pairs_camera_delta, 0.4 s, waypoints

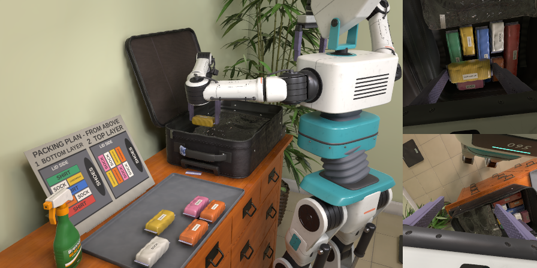R 445 -317 1529, 0 94 35, -86 18 -48, 128. L 12 -64 1618, 0 94 34, 90 15 -41, 111. Base. Camera 687, 0 -94 -35

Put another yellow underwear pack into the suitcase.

R: position x=+0 y=+0 z=+0 rotation rx=-0.1 ry=+0.0 rz=+0.0 | L: position x=+4 y=+32 z=+39 rotation rx=+0.5 ry=+1.0 rz=+0.4 grip=-10 | base forward=+0 left=+0 turn_left=+0.0
